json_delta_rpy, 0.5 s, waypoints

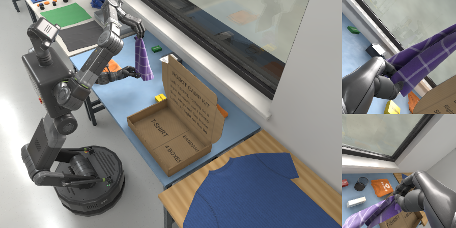R 533 -18 462, 19 -21 -96, 63 -72 29, 0, tips 16 49 121, 23 58 125, 5 55 124, -13 51 121, -28 54 110. L 500 -13 185, 59 -81 -4, -81 -59 -2, 0, tips 15 -47 121, 18 -58 126, 4 -54 124, -13 -51 122, -27 -53 109. Base. Camera -170 -1322 1385, 39 55 -74, 82 -57 1

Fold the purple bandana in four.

{"right": {"position": {"x": -17.5, "y": -9.2, "z": -1.8}, "rotation": {"roll": 2.3, "pitch": 2.0, "yaw": -1.7}, "thumb": {"thumb_x": 2.9, "thumb_y": 20.4, "thumb_z": -12.1}, "index": {"index_x": -3.4, "index_y": -17.8, "index_z": -7.3}, "middle": {"middle_x": 0.3, "middle_y": -6.1, "middle_z": -3.0}, "ring": {"ring_x": 0.0, "ring_y": -0.1, "ring_z": 0.0}, "little": {"little_x": 0.1, "little_y": 0.0, "little_z": 0.0}}, "left": {"position": {"x": -15.4, "y": 57.0, "z": 13.7}, "rotation": {"roll": 14.0, "pitch": 2.6, "yaw": -4.6}, "thumb": {"thumb_x": 3.8, "thumb_y": -21.2, "thumb_z": -11.7}, "index": {"index_x": 1.7, "index_y": 19.4, "index_z": -8.0}, "middle": {"middle_x": 0.7, "middle_y": 5.6, "middle_z": -2.7}, "ring": {"ring_x": 0.0, "ring_y": -0.4, "ring_z": 0.0}, "little": {"little_x": -0.1, "little_y": -0.4, "little_z": 0.0}}, "base": {"forward": -0.1, "left": 0.2, "turn_left": 0.0}}
